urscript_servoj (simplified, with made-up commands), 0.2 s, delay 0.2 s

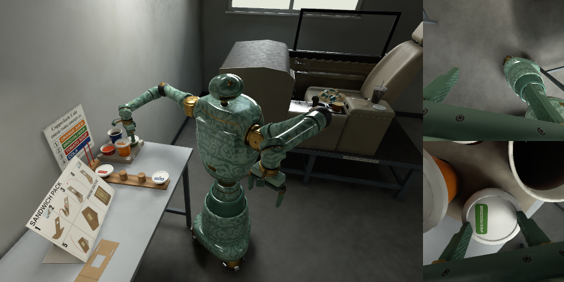R joints 91 101 -100 94 -116 89 -22, 298 -618 89, 0 0 -100, -20 -98 0, 74. L joints 13 132 -3 105 164 -103 41, 352 449 372, 0 0 -100, 0 -100 0, 110. Torso joints 346. Base. Camera 955 739 1072, -60 -55 -58, -68 73 1
right: servoj([1.5813, 1.7676, -1.7379, 1.6390, -2.0264, 1.5563, -0.3867])
right: rq_move(83)
left: servoj([0.2340, 2.3085, -0.0467, 1.8316, 2.8631, -1.7908, 0.7216])
left: rq_move(0)
set_torso([0.346])
set_base([0.000, 0.000, 0.0000])

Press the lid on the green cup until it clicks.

right: servoj([1.5707, 1.7518, -1.7687, 1.6170, -2.0017, 1.5059, -0.3746])
left: servoj([0.2269, 2.3137, -0.0396, 1.8309, 2.8662, -1.7891, 0.7241])
set_base([0.000, 0.000, 0.0001])
